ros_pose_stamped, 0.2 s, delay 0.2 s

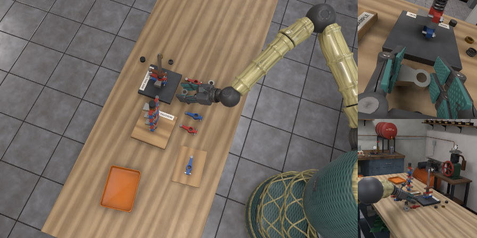R 848 -205 33, 87 -1 -49, -1 -100 0, 50. Camera 689 436 1364, 9 -36 -93, -94 -35 4
pose: {position: {x: 0.8484, y: -0.2046, z: 0.0329}, orientation: {x: 0.864, y: -0.005, z: 0.503, w: 0.005}}
gripper: {position: 0.0496}

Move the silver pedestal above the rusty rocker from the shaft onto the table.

pose: {position: {x: 0.8495, y: -0.2051, z: 0.0326}, orientation: {x: 0.865, y: -0.005, z: 0.502, w: 0.005}}
gripper: {position: 0.0748}
